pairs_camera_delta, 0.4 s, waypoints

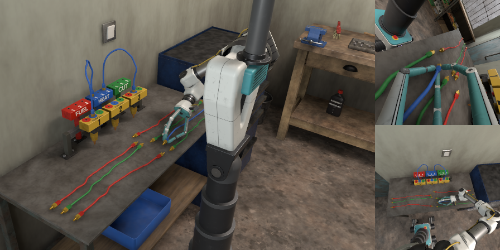R -92 62 1606, -45 80 -40, -84 -53 -11, 13, tips 0 -12 200, 16 9 199, -7 4 200. Base. Camera 929, 8 -84 -53

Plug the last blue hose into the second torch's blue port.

position x=+0 y=-1 z=-1 grip=-13 thumb thumb_x=+0 thumb_y=+6 thumb_z=-2 index index_x=-4 index_y=-3 index_z=-3 middle middle_x=+6 middle_y=-4 middle_z=-3 | base forward=+0 left=+0 turn_left=+0.0
